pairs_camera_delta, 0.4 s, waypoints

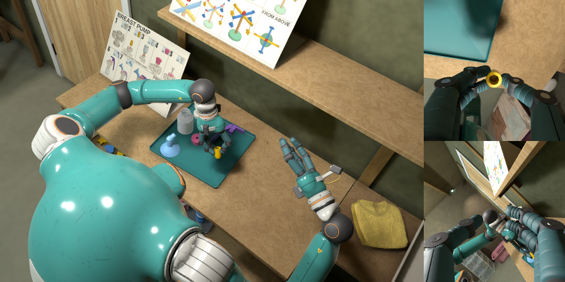R 194 9 975, -43 -84 34, 52 8 85, 32, tips 0 -25 145, 12 24 146, -12 24 146. L 18 27 1247, 19 72 66, 92 11 -39, 12, tips 0 16 145, 12 -13 146, -12 -13 146. Base. Camera 1176, 6 -61 -79

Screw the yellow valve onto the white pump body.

R: position x=-60 y=+24 z=+70 rotation rx=-7.3 ry=-41.9 rz=+8.1 grip=+1 thumb thumb_x=+0 thumb_y=+0 thumb_z=+0 index index_x=+0 index_y=+1 index_z=+0 middle middle_x=+0 middle_y=+1 middle_z=+0 | L: position x=+20 y=-22 z=-93 rotation rx=-18.4 ry=-32.7 rz=-22.5 grip=-12 thumb thumb_x=+0 thumb_y=-9 thumb_z=-4 index index_x=+0 index_y=+7 index_z=-2 middle middle_x=+0 middle_y=+8 middle_z=-3 | base forward=+0 left=+0 turn_left=+0.0
